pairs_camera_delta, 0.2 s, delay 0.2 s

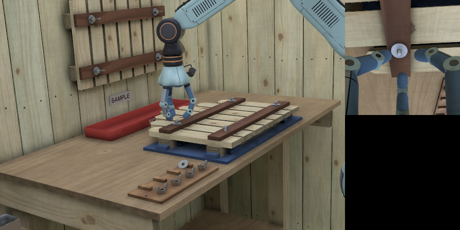R 10 -2 1542, 6 97 23, 36 20 -91, 39, tips 0 -27 146, 25 14 147, -24 14 146. Base. Camera 467, -6 -97 -24

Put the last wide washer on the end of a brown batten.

position x=+6 y=+16 z=-101 rotation rx=+1.6 ry=+25.5 rz=+6.1 grip=+1 thumb thumb_x=+0 thumb_y=+0 thumb_z=+0 index index_x=+0 index_y=+0 index_z=+0 middle middle_x=+0 middle_y=+0 middle_z=+0
